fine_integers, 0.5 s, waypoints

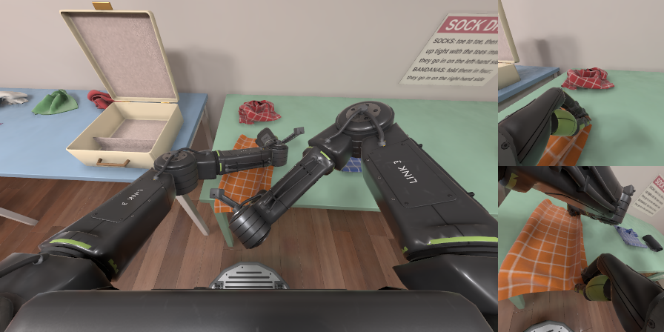R 318 -23 208, 10 14 -99, 82 -57 0, 0, tips 14 44 125, 21 51 126, 4 51 126, -12 46 122, -28 49 110. L 637 -106 211, 52 -34 -79, -77 -58 -26, 0, tips 19 -43 125, 22 -54 127, 7 -44 123, -13 -47 121, -28 -49 110. Base. Head 0 52. Camera 98 0 721, 61 0 -79, 0 -100 0
31779,-2266,20809,-27054,-14187,-2295,0,1389,4397,12453,2121,5117,12586,446,5079,12595,-1219,4646,12165,-2765,4927,10967,63709,-10599,21079,25580,-14173,10067,0,1879,-4253,12470,2224,-5398,12674,667,-4371,12343,-1282,-4741,12116,-2805,-4938,10954,0,0,0,-2,9070

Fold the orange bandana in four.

31595,-2648,20973,-27039,-14241,-2316,0,1566,4356,12196,2068,5301,12443,437,5543,12443,-1226,5496,12160,-2813,5839,10965,63623,-11012,21313,25539,-14277,9945,0,1567,-4348,12217,2105,-5247,12465,489,-5251,12478,-1282,-5553,12173,-2803,-5701,10953,-2,37,1,34,9067
